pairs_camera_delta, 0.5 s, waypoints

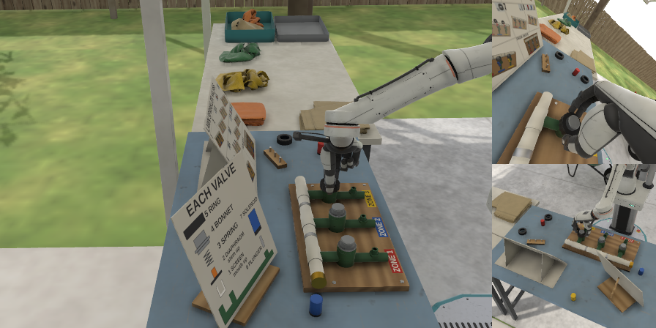R 251 51 1460, 1 86 51, 23 -50 84, 52, tips 20 30 176, 34 103 178, 9 104 177, -14 57 91, -30 56 82. Base. Camera 1723, -1 -86 -51

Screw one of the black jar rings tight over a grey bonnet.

position x=+0 y=+0 z=+1 rotation rx=+0.5 ry=+33.1 rz=+19.4 grip=-19 thumb thumb_x=+5 thumb_y=+17 thumb_z=-3 index index_x=-1 index_y=-9 index_z=-1 middle middle_x=+0 middle_y=-8 middle_z=-1 ring ring_x=+0 ring_y=+1 ring_z=-8 little little_x=+0 little_y=+2 little_z=-6 | base forward=+0 left=+0 turn_left=+0.0
